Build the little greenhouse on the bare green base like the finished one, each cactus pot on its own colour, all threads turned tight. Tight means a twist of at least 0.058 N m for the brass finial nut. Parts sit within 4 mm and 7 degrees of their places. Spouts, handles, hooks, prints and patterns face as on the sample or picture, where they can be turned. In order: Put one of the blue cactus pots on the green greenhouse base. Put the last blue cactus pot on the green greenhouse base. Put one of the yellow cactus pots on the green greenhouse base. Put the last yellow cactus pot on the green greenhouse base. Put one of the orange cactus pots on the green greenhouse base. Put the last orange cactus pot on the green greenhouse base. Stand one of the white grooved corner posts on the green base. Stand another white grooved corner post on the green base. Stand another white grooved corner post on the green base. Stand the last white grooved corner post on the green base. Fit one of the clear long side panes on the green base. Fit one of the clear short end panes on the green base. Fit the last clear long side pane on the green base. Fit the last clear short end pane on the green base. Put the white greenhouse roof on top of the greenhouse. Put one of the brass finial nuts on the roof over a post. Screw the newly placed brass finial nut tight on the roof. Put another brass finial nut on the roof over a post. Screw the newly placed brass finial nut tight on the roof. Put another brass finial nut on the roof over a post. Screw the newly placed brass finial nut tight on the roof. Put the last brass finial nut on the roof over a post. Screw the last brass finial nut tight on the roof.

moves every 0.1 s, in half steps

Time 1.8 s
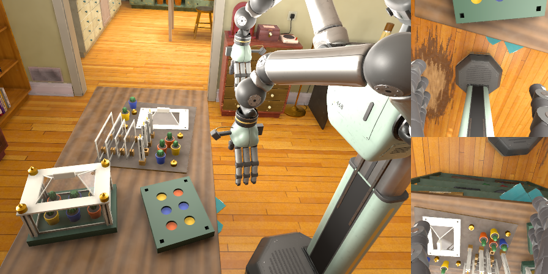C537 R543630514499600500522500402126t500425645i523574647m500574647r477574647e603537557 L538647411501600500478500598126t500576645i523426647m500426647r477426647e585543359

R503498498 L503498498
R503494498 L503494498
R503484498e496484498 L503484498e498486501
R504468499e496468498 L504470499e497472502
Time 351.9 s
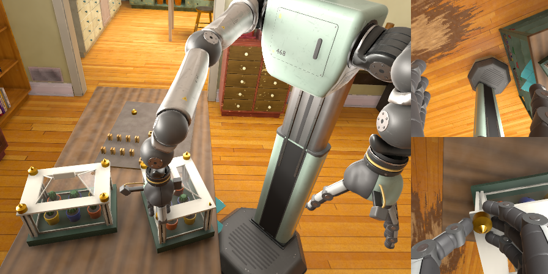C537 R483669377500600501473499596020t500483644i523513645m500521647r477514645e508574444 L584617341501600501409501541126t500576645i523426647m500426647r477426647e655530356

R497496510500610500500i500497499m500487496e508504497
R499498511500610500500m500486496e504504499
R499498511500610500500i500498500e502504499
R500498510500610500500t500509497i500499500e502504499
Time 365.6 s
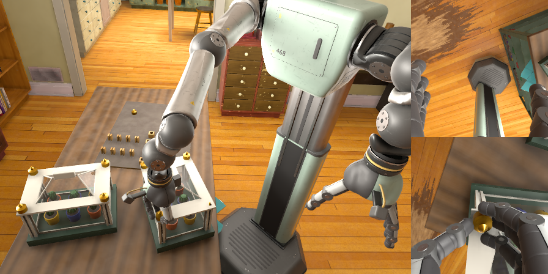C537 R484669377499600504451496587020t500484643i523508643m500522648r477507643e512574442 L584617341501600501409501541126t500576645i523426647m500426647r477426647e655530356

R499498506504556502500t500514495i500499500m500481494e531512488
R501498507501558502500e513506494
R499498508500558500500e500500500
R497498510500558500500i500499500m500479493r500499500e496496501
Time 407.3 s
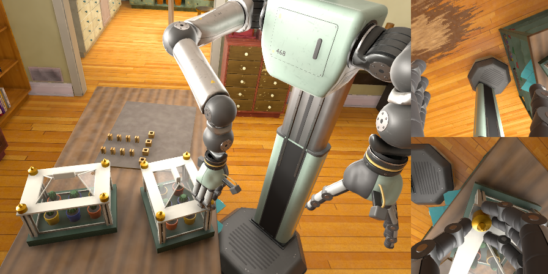C537 R519668392499600498430498429024t500481645i523511645m500523648r477511645e491573457 L584617341501600501409501541126t500576645i523426647m500426647r477426647e655530356

Rt500498500i500503500m500503500r500503500
Rt500494500i500508501m500505500r500508501
Rt500490500i500511501m500505499r500511501
Rt500493500i500510501m500502499r500510501
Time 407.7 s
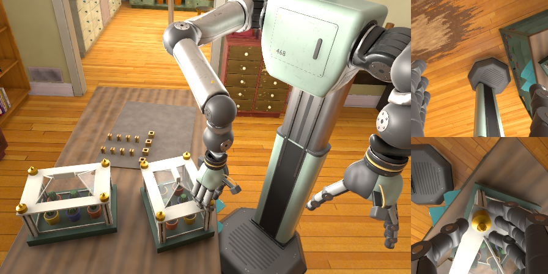C537 R519668392499600498430498429036t500475645i523520646m500528647r477520646e491573456 L584617341501600501409501541126t500576645i523426647m500426647r477426647e655530356

Ri500507501m500499499r500507501
R500498503498484501500
R500496503498444501500m500498500
R500494503500410500500i500501500r500501500
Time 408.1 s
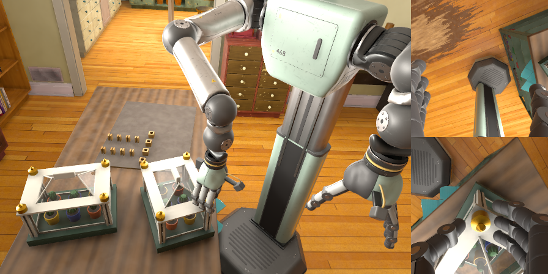C537 R519668392499600497444497417037t500473645i523525646m500527647r477525646e491572456 L584617341501600501409501541126t500576645i523426647m500426647r477426647e655530356

R500494503500398500500m500499500e505466493
R498494501500396500500r500501500
R497496502500396500500
R500498503500396500500
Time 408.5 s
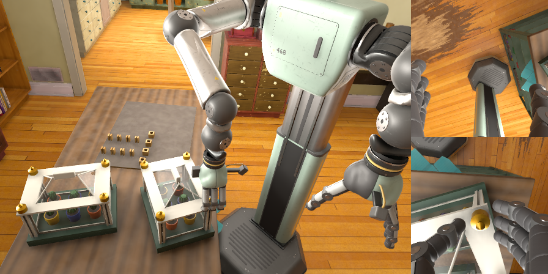C537 R518667391500600497517497402036t500473645i523525646m500526647r477526646e492565456 L585617341501600501409501541126t500576645i523426647m500426647r477426647e655530356

R498496501500396500500e514470489
R500496503500398500500
R500496503500396500500
R500498503500396500500e520466487
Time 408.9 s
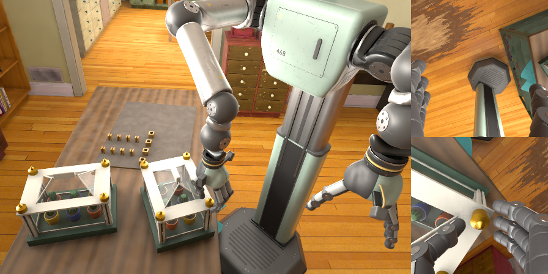C537 R518667391502600498587498451036t500473645i523525646m500526647r477526646e494559454 L584617341501600501409501541126t500576645i523426647m500426647r477426647e655530356

R500500503500398500500
R500498503500398500500
R501498502500398500500
R500498503500396500500e513494490
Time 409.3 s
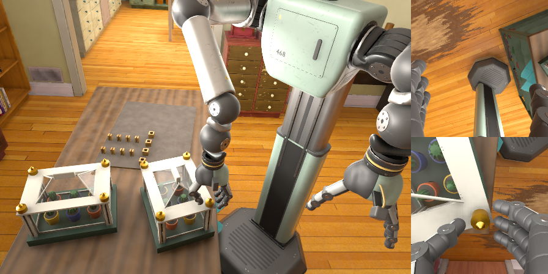C537 R518667391502600500597498525036t500473645i523525646m500526647r477526646e498552451 L584617341501600501409501541126t500576645i523426647m500426647r477426647e655530356

R501498502500396500500e505506493
R501500502500396500500e503510495
R501500504500398500500e506504495
R502500503500398500500e506504495
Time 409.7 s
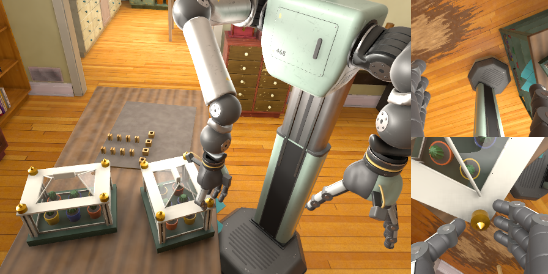C537 R518667391502600501560499580036t500473645i523525646m500526647r477526646e499552451 L584617341501600501409501541126t500576645i523426647m500426647r477426647e654530356

R502500503500396500500e506504495
R502500503500396500500e505506496
R502502503500396500500e500510497
R502502503500398500500t500502500i500498500m500497499r500498500e502508496
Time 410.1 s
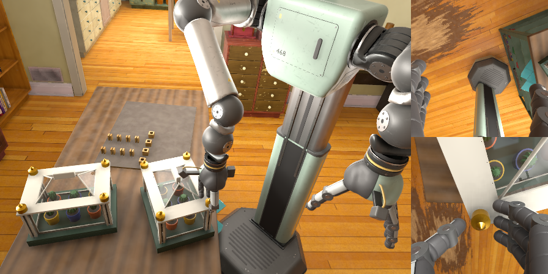C537 R519668391500600501486499599036t500473645i523525646m500526647r477526646e499553450 L585617341501600501409501541126t500576645i523426647m500426647r477426647e655530356

R501502504500398500500t500505500i500494500m500493499r500494500e505502496
R501502504500414500500t500509500i500491500m500495500r500491500e502506499
Rt500504500i500495500m500496500r500496500
R501498502500508500500t500504500i500495500m500501500r500495500e497516500
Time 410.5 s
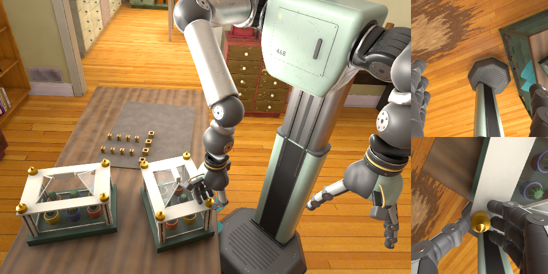C537 R519668391499600501435499576025t500479644i523518646m500521647r477519646e499554450 L585617341501600501409501541126t500576645i523426647m500426647r477426647e655530356

R500498500500552500500i500500501m500500501r500499500e488532504
R500498500500584500500t500504499i500498499m500497499r500498499
R498498501500598500500t500509497i500496498m500493498r500496498
R498498504500600500500t500514495i500492497m500490497r500493498e489528506
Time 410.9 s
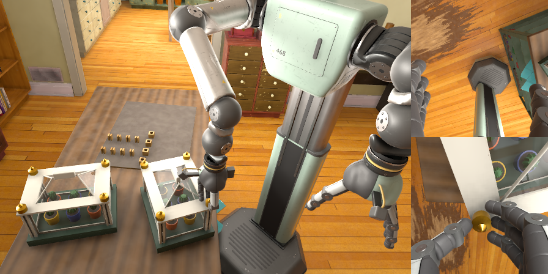C537 R519668390501600501492499600022t500482644i523515645m500522647r477516645e496561452 L584617341501600501409501541126t500576645i523426647m500426647r477426647e655530356

R498498504498602501500e491518505
R498498504500602500500m500489497
R499498506500602500500i500497500m500488497r500497500
R499498506500602500500m500487497r500498500
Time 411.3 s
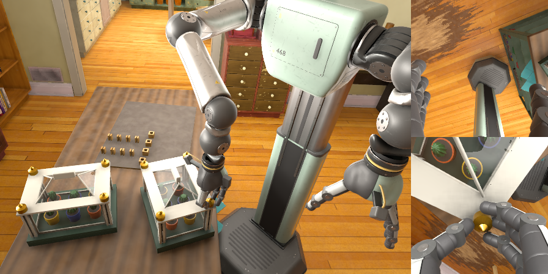C537 R518668390502600501556499583021t500484644i523510644m500523647r477511644e494566454 L585617341501600501409501541126t500576645i523426647m500426647r477426647e655530356

R499498506500604500500e497510502
R499498506500602500500t500511496i500499500m500486496r500499500
R499498506500604500500e497502502
R501498507500604500500t500509497e497500500
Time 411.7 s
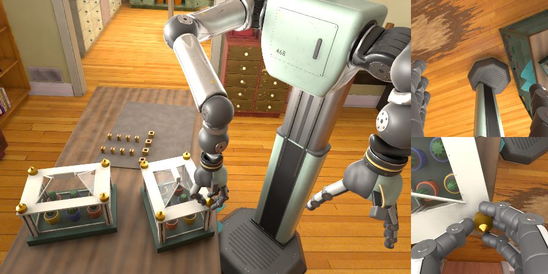C537 R517668391502600499599498510021t500485643i523508644m500523647r477509644e492568455 L584617341501600501409501541126t500576645i523426647m500426647r477426647e655530356

R502496506500602500500t500508497i500501500m500488496e497504500
R502498506500604500500t500507498m500489497r500501500e498504501
R501498504500602500500t500506498i500502501r500502501e500502500
R501498504500604500500e500502500
